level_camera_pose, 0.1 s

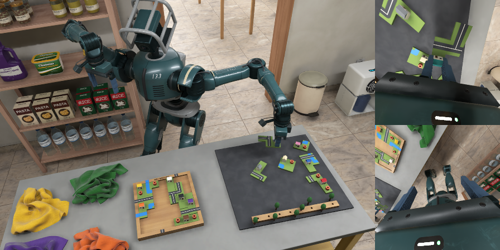R -406 686 987, 0 100 0, -87 0 49, 110. L 344 991 898, 0 100 0, 17 0 99, 21. Base. Camera 1090, -5 69 72, 100 8 0
R399671497500600500413500549110 L586748474500600500517500599021 B500500500

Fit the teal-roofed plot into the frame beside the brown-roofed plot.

L575747467500600500527500596000
